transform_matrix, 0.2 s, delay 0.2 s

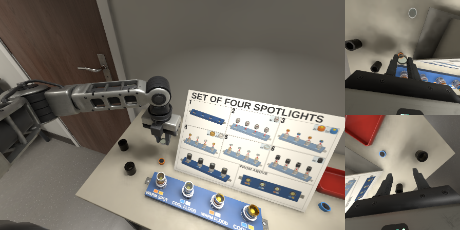R 289 -410 112, 0 0 -100, -68 -73 0, 54. L 409 138 108, 4 0 -100, -7 -100 0, 25. Base. Camera 120 23 509, 71 20 -67, 27 -96 0
right matrix: 0.733 -0.681 0.001 0.289 -0.681 -0.733 0.000 -0.410 0.001 0.000 -1.000 0.112; gripper: 0.054
left matrix: 0.997 -0.067 0.036 0.409 -0.067 -0.998 -0.003 0.138 0.036 0.000 -0.999 0.108; gripper: 0.025
base: 0.000 0.000 0.000

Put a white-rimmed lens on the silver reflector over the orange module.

right matrix: 0.733 -0.681 0.001 0.290 -0.681 -0.733 0.000 -0.410 0.001 -0.001 -1.000 0.112
left matrix: 0.997 -0.068 0.029 0.347 -0.067 -0.998 -0.003 0.059 0.029 0.001 -1.000 0.125; gripper: 0.019
